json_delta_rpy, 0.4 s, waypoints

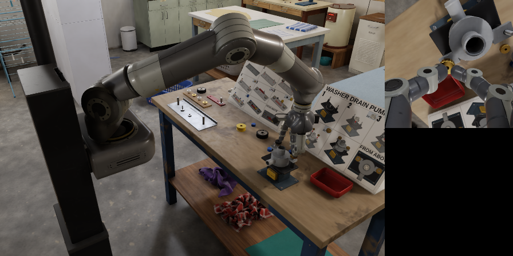R 673 -175 156, 0 0 -100, 53 84 0, 3, tips 0 -14 173, 30 97 176, 0 13 175, -30 95 176. Base. Camera -154 -856 866, 43 74 -51, 86 -51 -2

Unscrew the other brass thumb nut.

{"arm": {"position": {"x": -1.3, "y": -0.6, "z": -5.0}, "rotation": {"roll": 0.0, "pitch": 0.3, "yaw": -24.5}, "grip": 0.20, "thumb": {"thumb_x": 0.0, "thumb_y": -15.2, "thumb_z": 4.0}, "index": {"index_x": 0.0, "index_y": 21.3, "index_z": -14.0}, "middle": {"middle_x": 0.0, "middle_y": 13.4, "middle_z": 2.9}, "ring": {"ring_x": 0.0, "ring_y": 24.2, "ring_z": -13.5}}, "base": {"forward": -0.1, "left": 0.0, "turn_left": 0.0}}
